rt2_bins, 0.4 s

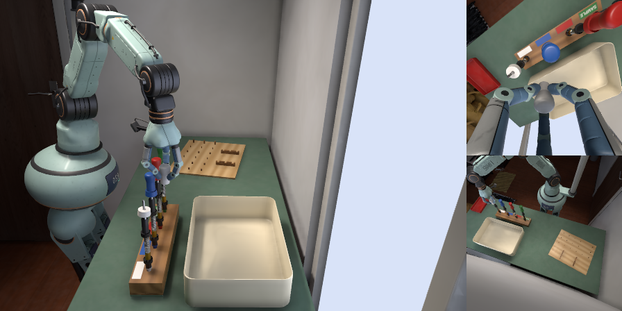R 371 -420 328, 0 1 -100, 86 51 0, 16, tips 0 -15 145, 12 8 146, -15 9 146. Base. Camera 525 -1290 776, 3 91 -41, 100 -2 3

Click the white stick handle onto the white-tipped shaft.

0 105 81 123 128 128 128 224 128 128 128 128 128 128 128 128 128 128 128 128
